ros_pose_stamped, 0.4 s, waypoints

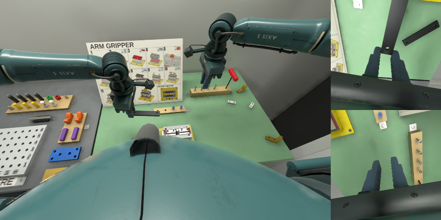R 479 -209 182, 0 0 -100, 100 0 0, 20. L 404 94 132, 0 1 -100, -99 14 0, 20. Base. Head -6 55. Camera 101 -8 558, 57 -6 -82, -11 -99 0
right_pose: {position: {x: 0.4790, y: -0.2094, z: 0.1816}, orientation: {x: 0.708, y: 0.706, z: 0.001, w: 0.000}}
right_gripper: {position: 0.0202}
left_pose: {position: {x: 0.4040, y: 0.0937, z: 0.1325}, orientation: {x: -0.654, y: 0.756, z: 0.003, w: 0.002}}
left_gripper: {position: 0.0201}
base: {forward: 0.0000, left: 0.0000, turn_left: 0.000}
head: {pan: -0.108, tilt: 0.958}

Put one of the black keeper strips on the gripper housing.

right_pose: {position: {x: 0.4792, y: -0.2096, z: 0.1816}, orientation: {x: 0.708, y: 0.706, z: 0.002, w: 0.000}}
left_pose: {position: {x: 0.3612, y: 0.0156, z: 0.1356}, orientation: {x: -0.690, y: 0.723, z: 0.000, w: -0.001}}
left_gripper: {position: 0.0002}
base: {forward: 0.0000, left: 0.0001, turn_left: 0.000}
head: {pan: -0.108, tilt: 0.957}
